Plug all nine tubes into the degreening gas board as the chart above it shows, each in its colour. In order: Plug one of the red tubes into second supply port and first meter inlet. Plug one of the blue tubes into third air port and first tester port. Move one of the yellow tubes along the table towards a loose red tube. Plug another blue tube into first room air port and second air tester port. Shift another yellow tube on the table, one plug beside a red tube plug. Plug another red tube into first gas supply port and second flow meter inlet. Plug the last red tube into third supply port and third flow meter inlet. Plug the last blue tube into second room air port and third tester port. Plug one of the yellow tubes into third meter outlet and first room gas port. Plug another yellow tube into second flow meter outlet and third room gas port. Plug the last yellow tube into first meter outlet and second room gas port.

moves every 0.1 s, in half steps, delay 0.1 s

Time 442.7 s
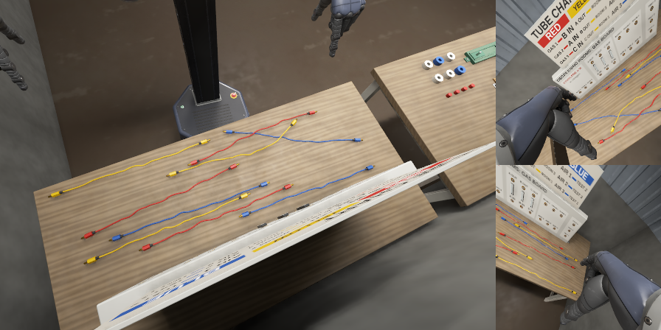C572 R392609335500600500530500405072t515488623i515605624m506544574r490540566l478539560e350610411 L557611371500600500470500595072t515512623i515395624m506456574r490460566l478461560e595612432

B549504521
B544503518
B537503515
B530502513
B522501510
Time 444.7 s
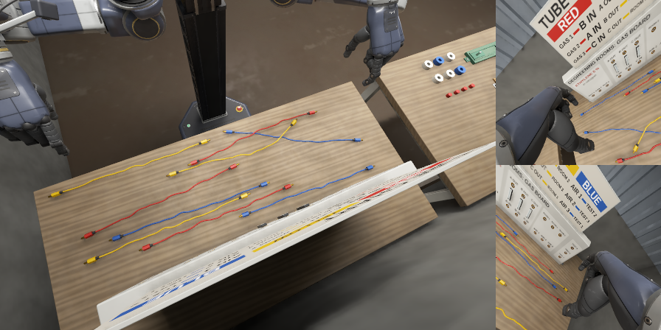C572 R415611300490598484550491414051t515500624i516587622m506544574r490540566l478539560e368614371 L575614350503600501462500592051t515500624i515412622m506456574r490460566l478461560e610611415

R505516493473478516500t500514484i501489488e501554496 L494516493503500493500t500486484i501511488e501490504
R505518493473480518500t500510485i501490495e505566487 L494518491501500494500t500490485i501510495e500496498
R506520491473480518500t501511489i501490499e512572481 L494520489501500494500t501489489i501510499e496498491
R507528486473482518500t501511496i500495500e517576484 L493526485503500493500t501489496i500505500
R509534484471484518500i501495500e516576499 L490532482504500491500i501505500
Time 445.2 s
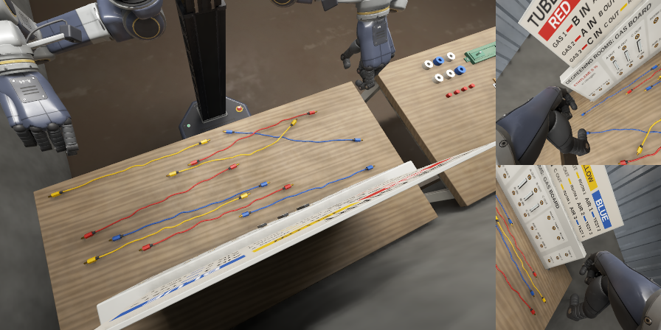C572 R416617296480588457569481430024t516518608i517569608m506544574r490540566l478539560e368630370 L574619347509600504462500592024t516482608i517431608m506456574r490460566l478461560e609610414

R508536482471484518500t500505499i500498499 L488534482504500489500t500495499i500502499r500500499
R506536482471484518500t501507497i502489495m500500498r500501498l501500498 L488534482504500489500t501493497i502511495m500500498r500500498l501500498
R508542480471486518500t500500499i500499500m500500501r500501500l501500500e537592509 L487540476506500489500t500500499i500501500m500500501r500501500l501500500e492486479
R511550473469488519500t501501500m500500501e551604508 L484548473505500487500t501499500m500500501e489480476
R516558468469490519500t500502500i500498501m500500501r500499500l500499500 L483554469505500485500t500498500i500502501m500500501r501500500l500500501e486480470
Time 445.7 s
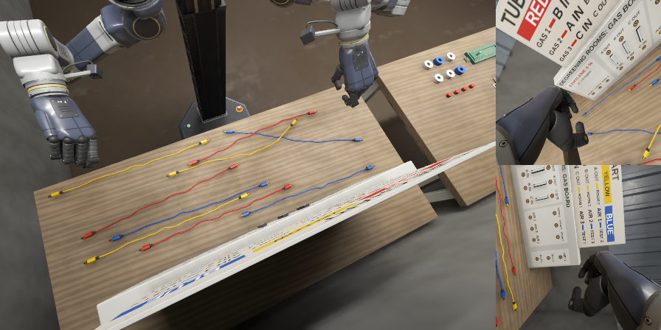C572 R418627288474568432581477447011t517527605i518563606m506543573r490541566l479539559e375652372 L571630341519598509461499592011t517473605i518437606m506457573r490460566l479461559e607609409

R515562466469492519500t501512496i502488495m500500497r500500497l500500498e573604527 L480562465507500484500t501488496i502512495m500500497r500500497l500500498e480476461
R516572460469496517500t500501500i500501500m501500500r500499500l499500500e596610529 L479570459506500482500t500499500i500499500m500499500r500499500l500501500e473472450
R519582455473500516500m500500501r500500501l500500501e602598538 L476578454506500480500m500500501l500500501e466488436
R519584453480506512500 L476580452506500480500r500500502l500500501e460510425
R519584453487512507500 L474580452508500480500e455522422
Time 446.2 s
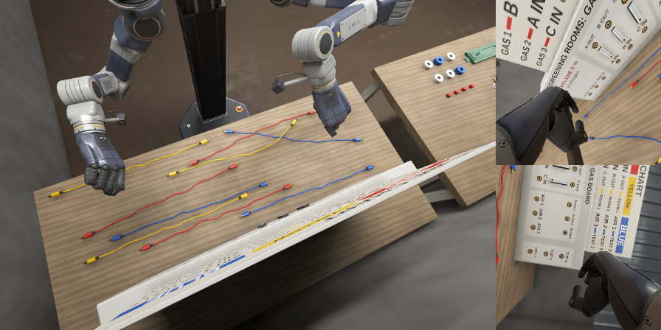C572 R422646276468542415587478456009t517530605i518564607m506543574r490540566l478539560e397681379 L566649329536592516461499592009t517470605i518436607m506456574r490460566l479461560e601603396

R519584453498520500500 L474580454508500482500e452528426
R517580455506526499500 L476576456506500482500e449532433
R518572459513528495500 L477570460505500483500e449532441
R515566462517530492500 L480564463505500485500e450534449
R511558465521532492500 L481558467503500487500e454532459
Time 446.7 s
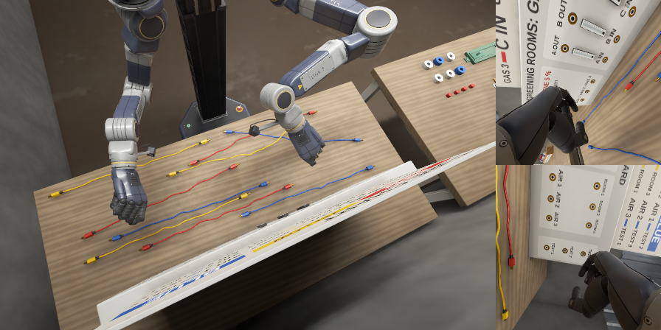C572 R427669263451546426575480437011t517528606i518566607m506543574r490540566l479539560e414690380 L560671316551583522461500592011t517472606i518434607m506457574r490460566l479461560e587610376

R512554469523532491500 L483554469504500489500
R512552469521530492500 L483554469504500489500
R511554467521528494500 L485556468505500487500
R511560463521528494500 L485560468505500487500
R512566461522528495500 L487566466505500487500
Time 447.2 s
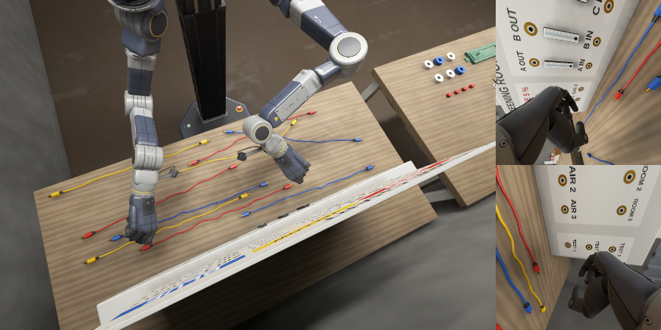C572 R429686254437563454553491416011t517528606i518566607m506543574r490540566l479539560e418688365 L555686307561574527460500592011t517472606i518434607m506457574r490460566l479461560e573620366

R510570461515522501500 L497572468505502485500
R504570462507514505500e515478464 L510572471505502485500
R502558471501506506500 L516558480504500489500
R500540482497500505500 L516540488501500494500
R500520492498498502500 L510520498
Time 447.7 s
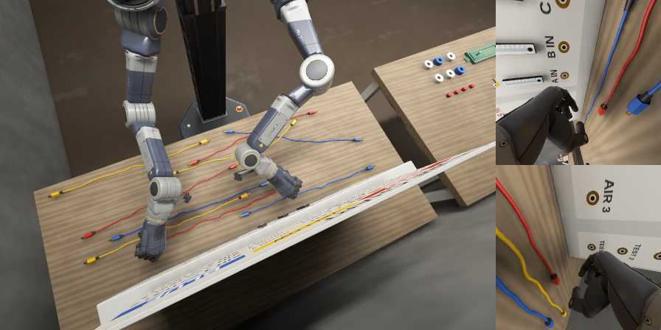C572 R431704244430565470539500408011t517528606i518566607m506543574r490540566l479539560e422682352 L557704299570565531460500592011t517472606i518434607m506457574r490460566l479461560e558633361

R500504500
hold
L500498502
hold
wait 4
R501496504 L503498505
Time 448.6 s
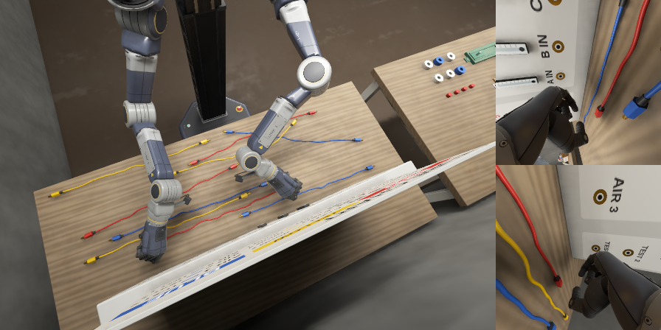C572 R430706243430564470540500408011t517528606i518566607m506543574r490540566l479539560e422682352 L557706298570565530460500592011t517472606i518434607m506457574r490460566l479461560e557636361

R501494506
R501496504
hold
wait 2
Le503522505
Le509542514
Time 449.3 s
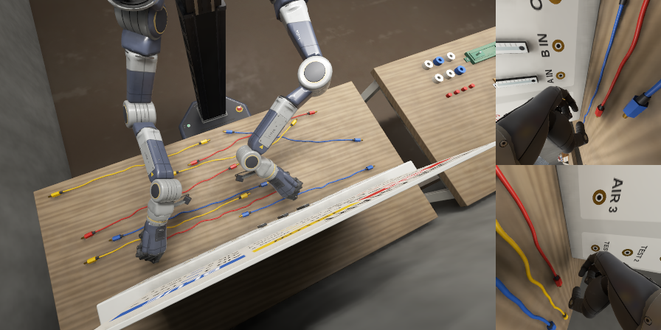C572 R430706244430565470540500408011t517528606i518566607m506543574r490540566l479539560e422682352 L558706299570565530460500592011t517472606i518434607m506457574r490460566l479461560e557635361

L501500504e508550517
Le504550518
Le500550518
Le496548519
Le492548520
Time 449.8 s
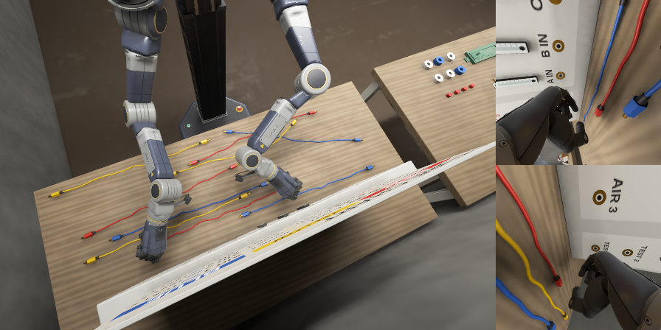C572 R430706244430564470540500408011t517528606i518566607m506543574r490540566l479539560e422682352 L557706299570565530460500592011t517472606i518434607m506457574r490460566l479461560e559648365

Le488546519
Le484544520
Le479542519
Le477538519
Le475536518
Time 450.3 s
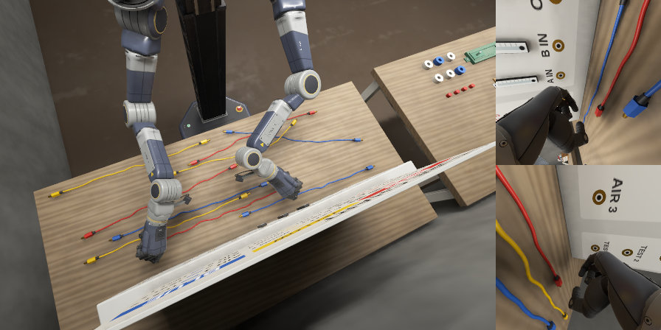C572 R430706244430564470540500408011t517528606i518566607m506543574r490540566l479539560e422682352 L557706299570565531460500592011t517472606i518434607m506457574r490460566l479461560e556660371

L500498502e471534518
Le469532517
Le469528517
Le466526515
Le464522516
